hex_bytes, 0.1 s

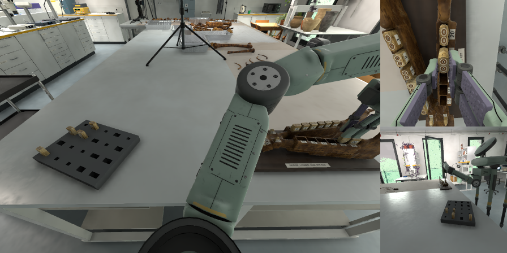R 494 303 308, 0 100 0, -11 0 -99, 14. Base. Head -1 43. Camera 452, 0 68 73, 100 0 0

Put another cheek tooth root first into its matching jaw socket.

7FF7FF85A800800800EC9800800800800800
